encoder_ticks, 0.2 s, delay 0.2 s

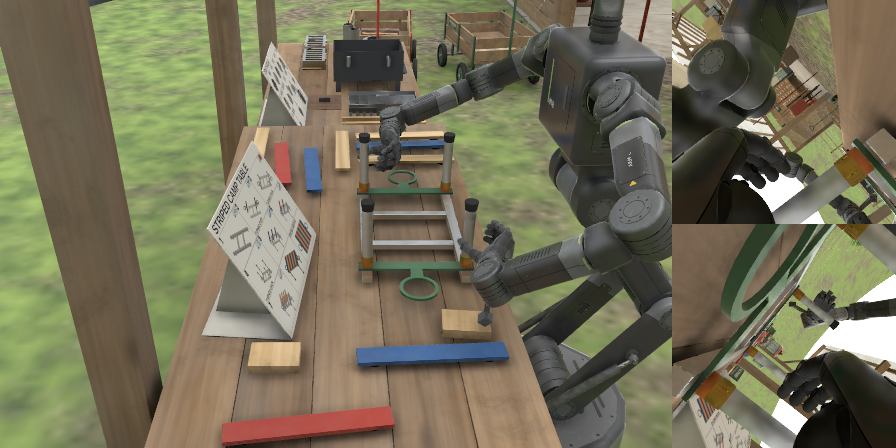R joints 32 53 -49 75 154 -63 161, 493 -217 915, 76 65 -6, -65 75 -10, 56, tips 15 11 124, 21 81 125, 4 82 125, -13 83 122, -27 84 109. L joints 38 74 -79 98 164 -73 141, 285 212 916, 41 -91 -5, 91 41 9, 56, tips 15 -12 125, 21 -82 126, 4 -83 125, -12 -83 122, -27 -83 111. Torso joints 342. Base. Camera 617 1492 1717, -1 -86 -51, -100 2 -1
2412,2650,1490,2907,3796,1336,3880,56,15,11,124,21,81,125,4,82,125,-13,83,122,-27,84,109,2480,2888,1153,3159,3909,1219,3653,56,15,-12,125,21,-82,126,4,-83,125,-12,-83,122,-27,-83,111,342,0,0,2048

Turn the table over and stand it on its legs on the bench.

2483,2557,1465,2825,3752,1349,3911,44,15,16,124,21,75,125,4,76,125,-13,76,122,-27,78,109,2502,2810,1162,3167,3884,1291,3711,43,15,-17,125,21,-76,126,4,-76,125,-12,-76,122,-27,-79,109,342,0,0,2048
